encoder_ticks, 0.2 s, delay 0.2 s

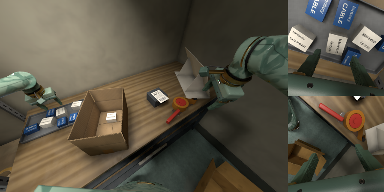R joints 74 55 -51 125 130 -138 25, 425 -254 282, 27 -1 -96, 96 0 27, 80. L joints 84 70 -95 67 111 -81 -122, 478 590 109, 11 8 -99, -61 79 0, 64. Torso joints 396. Base. Head 3 45. Camera 128 4 575, 71 4 -71, 5 -100 0
2890,2670,1463,3474,3530,475,2329,80,3007,2847,961,2806,3314,1132,664,64,396,0,0,2048,2083,2560

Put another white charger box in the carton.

2891,2670,1463,3474,3530,475,2329,80,2914,2786,968,2707,3303,1239,584,64,396,0,0,2048,2083,2560
